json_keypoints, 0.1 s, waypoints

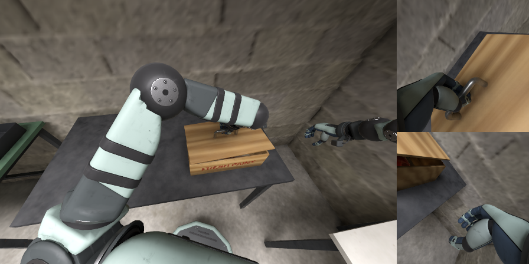R 595 -379 153, 1 -1 -100, 91 40 0, 30, tips 13 18 104, 18 61 105, 3 60 105, -11 61 102. L 532 -15 172, -5 -1 -100, -92 -38 5, 0, tips 12 -36 103, 16 -44 105, 4 -39 104, -11 -43 102. Base. Camera 131 16 623, 63 16 -76, 25 -97 0
{"right": {"points": [594.4, -378.6, 273.5, 572.3, -389.6, 153.4, 618.5, -369.2, 153.6], "thumb": [12.8, 17.6, 104.3], "index": [17.8, 61.1, 105.2], "middle": [3.5, 60.2, 105.3], "ring": [-10.8, 60.7, 101.8]}, "left": {"points": [538.0, -14.4, 291.8, 523.2, -19.2, 172.4, 541.7, -11.5, 171.5], "thumb": [12.0, -36.4, 103.0], "index": [16.4, -43.8, 104.6], "middle": [4.0, -39.2, 103.9], "ring": [-10.6, -42.5, 101.6]}, "base": [0.0, 0.0, 0.000]}

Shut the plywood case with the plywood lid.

{"right": {"points": [593.3, -379.1, 273.6, 571.6, -389.9, 153.3, 618.4, -369.3, 153.9], "thumb": [12.8, 17.3, 104.2], "index": [17.7, 61.5, 105.3], "middle": [3.4, 60.4, 105.4], "ring": [-10.8, 60.8, 101.7]}, "left": {"points": [538.4, -12.7, 293.2, 523.7, -17.3, 173.7, 542.1, -9.7, 172.8], "thumb": [11.0, -52.4, 95.2], "index": [17.1, -33.1, 100.6], "middle": [4.2, -36.0, 102.1], "ring": [-10.2, -40.4, 100.8]}, "base": [0.0, -0.2, 0.000]}
